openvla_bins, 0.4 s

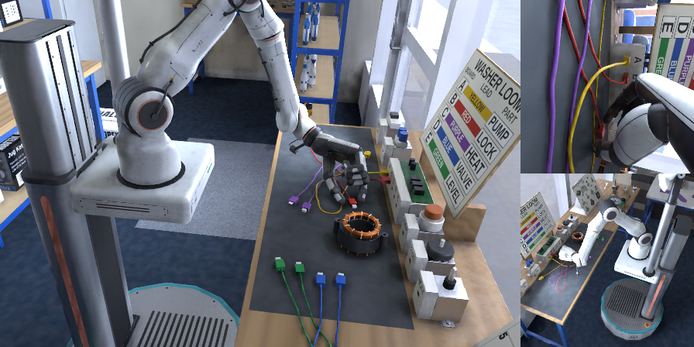R 258 66 1220, 13 93 -36, 99 -10 12, 19, tips 20 37 177, 22 95 179, 9 61 105, -14 57 94, -30 56 85. Base. Camera 1555, 3 -85 -52

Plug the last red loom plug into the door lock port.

127 127 129 128 128 128 16 127 132 128 128 124 128 128 128 128 128 128 128 128 128 128 128 128 128
